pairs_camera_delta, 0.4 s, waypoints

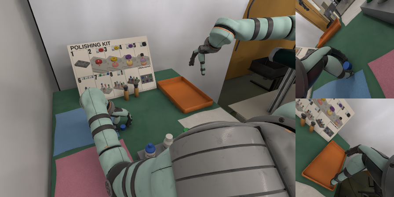R 215 -133 744, 0 82 58, -30 -55 78, 81, tips 13 -10 103, 18 89 104, 3 90 105. L -105 120 724, 0 82 58, -79 35 -50, 34, tips 13 -16 104, 18 -63 105, 4 -63 105. Base. Camera 532, 0 -82 -58

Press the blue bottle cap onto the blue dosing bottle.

R: position x=+0 y=+0 z=+0 rotation rx=+0.0 ry=+0.0 rz=+0.0 | L: position x=+0 y=+0 z=+0 grip=-13 thumb thumb_x=+0 thumb_y=-7 thumb_z=+0 index index_x=+0 index_y=+5 index_z=+0 middle middle_x=+0 middle_y=+8 middle_z=+0
